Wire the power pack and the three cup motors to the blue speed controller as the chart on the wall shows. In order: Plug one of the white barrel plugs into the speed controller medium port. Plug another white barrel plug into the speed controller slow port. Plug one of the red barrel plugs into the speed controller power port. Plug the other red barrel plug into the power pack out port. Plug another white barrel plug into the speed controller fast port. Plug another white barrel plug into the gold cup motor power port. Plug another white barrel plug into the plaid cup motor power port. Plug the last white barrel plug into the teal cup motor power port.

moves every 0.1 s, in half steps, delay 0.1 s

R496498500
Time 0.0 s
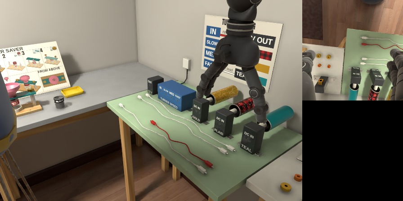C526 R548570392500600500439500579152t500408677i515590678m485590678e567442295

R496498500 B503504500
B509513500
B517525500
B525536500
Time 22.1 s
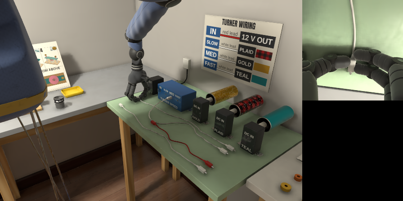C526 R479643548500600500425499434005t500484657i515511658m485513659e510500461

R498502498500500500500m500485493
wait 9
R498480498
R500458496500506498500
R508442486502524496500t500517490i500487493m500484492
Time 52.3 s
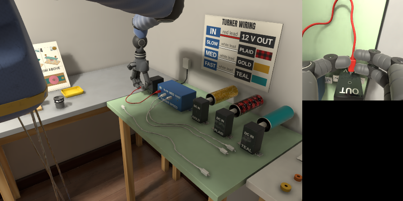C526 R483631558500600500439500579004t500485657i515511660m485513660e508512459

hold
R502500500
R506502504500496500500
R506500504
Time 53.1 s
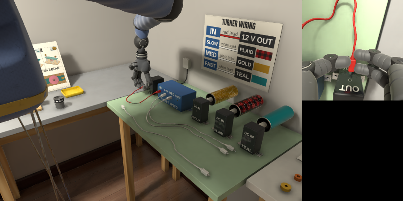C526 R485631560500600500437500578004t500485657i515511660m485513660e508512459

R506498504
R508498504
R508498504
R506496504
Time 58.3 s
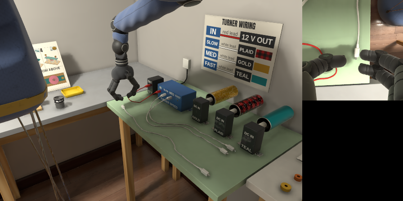C526 R462629523500600501412501452023t500477659i515522660m485522660e525499448

R496510498500496500500
R498500500
hold
hold
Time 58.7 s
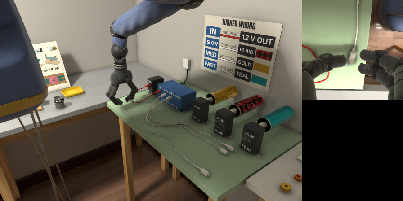C526 R461633522500600500415500447023t500477659i515522660m485522660e525501448

hold
R498514500
R498528498
R498534498
R498534498
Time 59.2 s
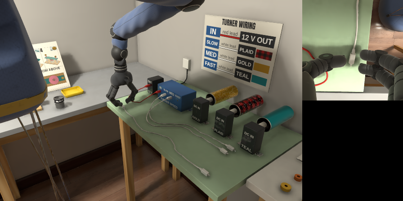C526 R461635521500600500415500447023t500477659i515522660m485522660e524503448

R498530500500500500500
R498524500
R496514498
hold
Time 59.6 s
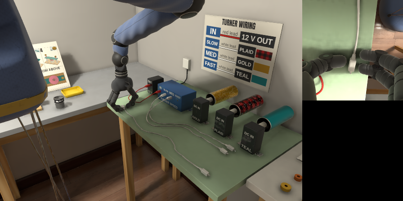C526 R461642521500600500415500447023t500477659i515522660m485522660e523508448

R498504498t500505501i500496501m500496501
hold
Ri500496501m500496501
Rt500503500i500495500m500495500
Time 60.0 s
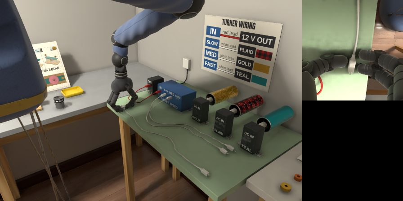C526 R461643521500600500415500447017t500480658i515520660m485520660e523508448

Ri500495500m500495500
Rt500502500i500495500m500495500
Rt500503501i500496501m500496501
Rt500500501i500496501m500496501
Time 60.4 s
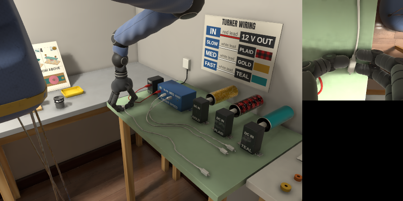C526 R461643521500600500415500447010t500483658i515515659m485515660e523508448

Rt500498500i500499500m500501500
Rt500506497i500495498m500495498
Rt500513493i500490495m500490495
Rt500518490i500486493m500485493
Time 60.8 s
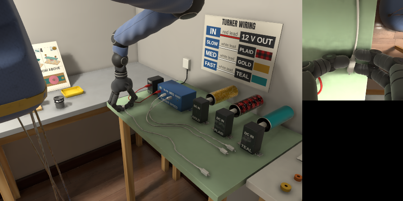C526 R461643521500600500415500447007t500484657i515512659m485513659e523508448

Rm500486493
hold
hold
Rm500485492
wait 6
R502482500500502500500
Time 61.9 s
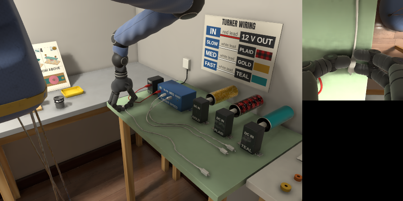C526 R461643521500600500415500447005t500485658i515511659m485513659e523508448

R506460502500508500500e510474498
R524438504498520502500
R546430507496532504500
R574440503496550508500
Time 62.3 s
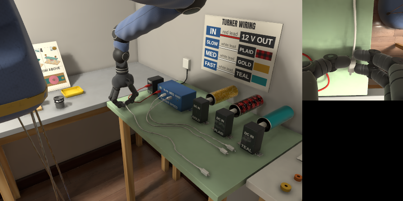C526 R463636522499600500412499453005t500485658i515511659m485513659e526503447

R592456496496564514500
R596474482498570516500
R591486466500570516500e570524401
R583494455502570516500e570530387
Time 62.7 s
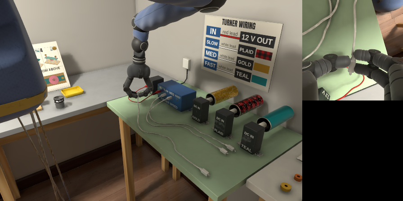C526 R482626521490600500401490496005t500485658i515511659m485513659e539503432

R581496453504572516500e566538377
R581506449506570516500e558546369
R585510452508568514500e550544363
R583516463510560512500e536542379
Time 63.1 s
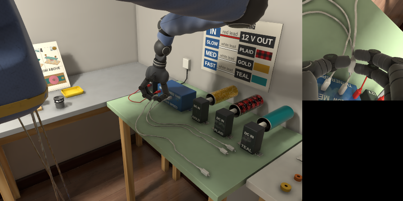C526 R500626511481598511415478548005t500485658i515511659m485513659e553510405

R574518481510546508500
R558516501508526502500
R536512513506510498500
R516504512
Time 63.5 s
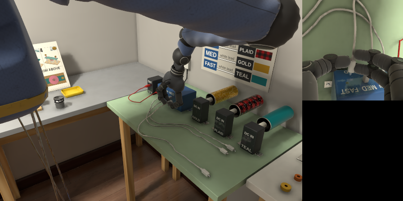C526 R516629506481595524438469572005t500485658i515511659m485513659e558517386

hold
hold
hold
R498500500500500498500
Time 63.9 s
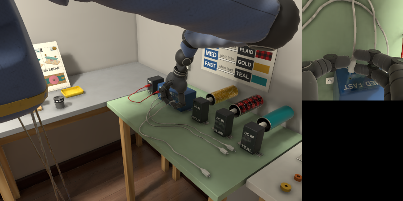C526 R519630508482595525438469572005t500485658i515511659m485513659e558517385

R500502504
R500502508502498498500
R502500510502496496500
R504500508500498498500
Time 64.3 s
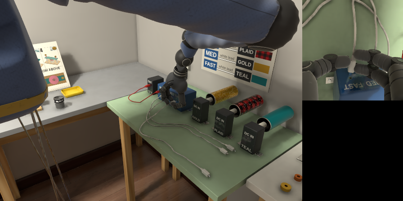C526 R519631508482595525438469572005t500485658i515511659m485513659e558517386

R504498506
R506498506
R508496506
R506496506
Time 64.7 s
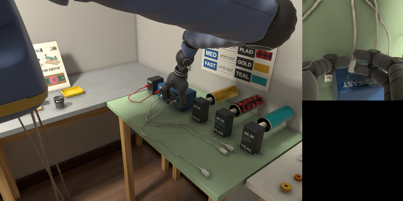C526 R521631510483595526437469571005t500485658i515511659m485513659e558517387

R506498508
R508498508
R512496510
R514496510
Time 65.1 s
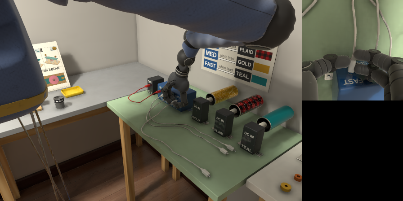C526 R522631511483595526437470571005t500485658i515511659m485513659e558517388

R514496510
hold
hold
R500496502
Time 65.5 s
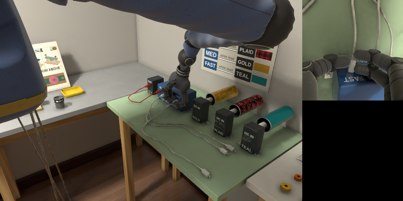C526 R523631512483595526437470571005t500485658i515511659m485513659e558517388

R494496498
hold
R494498498
hold
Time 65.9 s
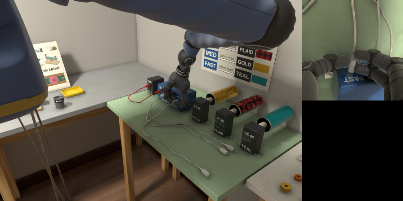C526 R523631511483595526437469571005t500485658i515511659m485513659e558517388

hold
Rt500515491i500489494m500487493
Rt500506496i500498497m500495497
Rt500496500i500508500m500505500
Rt500492501i500511501m500509501
Rt500491501i500511502m500510501
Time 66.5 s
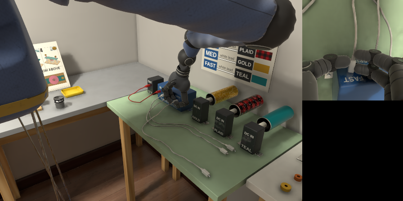C526 R523631511483595526437469571007t500484658i515513659m485514659e558517388

R498496500i500507501m500507501
Rt500498500i500502500m500502500
hold
hold
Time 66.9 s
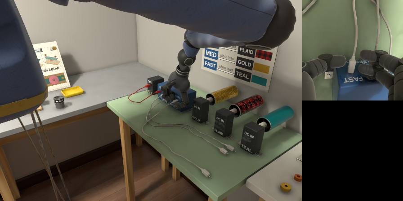C526 R523631511483595526437470571024t500476658i515522660m485523660e558517388

hold
R498488494498502498500
R496468484492502494500e506470508
R505454462488512490500
R521454434486530490500
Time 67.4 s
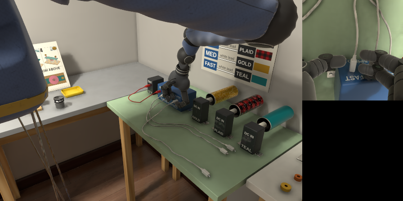C526 R523629510484596524437471572024t500476658i515522660m485522660e558514388

R536466413486546494500
R548480401488556498500e521486430
R554490397488562500500
R554494397488562500500
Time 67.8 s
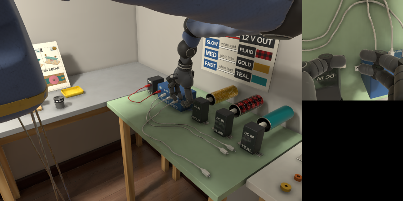C526 R531621492496598518462482591024t500476658i515522660m485522660e563509376

R554496397488562500500
R554498397490564502500e513476428
R554500397490562502500e513462434
R556500397490562504500e509472428
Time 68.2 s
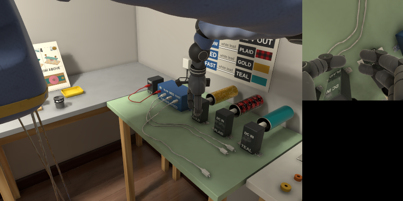C526 R543621469503599511509489599024t500476658i515522660m485522660e566507359

R554504397490562506500e505482424
R556508397490562506500e503476430
R552520407492556506500e501482438
R541536425494548506500
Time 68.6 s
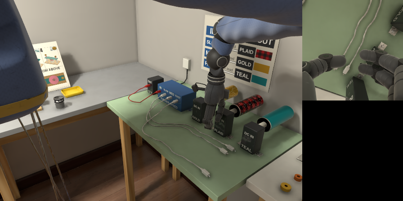C526 R556622445502600503554496584024t500476658i515522660m485522660e568500343

R527544448496532504500
R512542476498514500500
R500530494
R496512500
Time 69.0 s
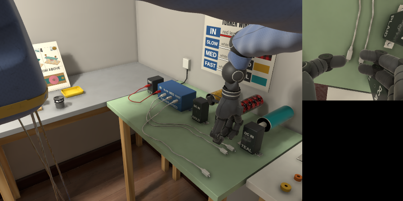C526 R563631433499600500573501568024t500476658i515522660m485522660e567503335

hold
R496498500500500500500
R498498500
hold
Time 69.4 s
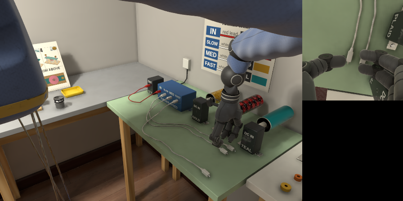C526 R562633433500600500573500568024t500476658i515522660m485522660e566504335

hold
hold
R496494502
hold
R496496502
